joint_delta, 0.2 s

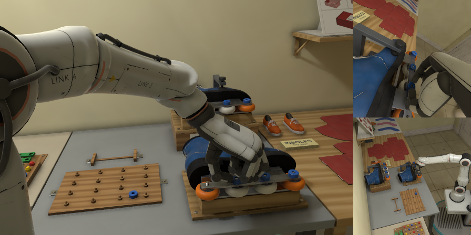R joints 15 -1 112 -61 73 69, 504 -244 91, 1 0 -100, 5 -100 0, 6, tips 21 48 154, 25 87 155, 9 64 89, -14 61 79, -31 59 72. Torso joints 318. Base. Camera -110 -239 516, 90 20 -38, 19 -98 -5

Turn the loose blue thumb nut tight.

R502498503504490493494t508519490i503484493m500500500r500500500l501500500 B500500500
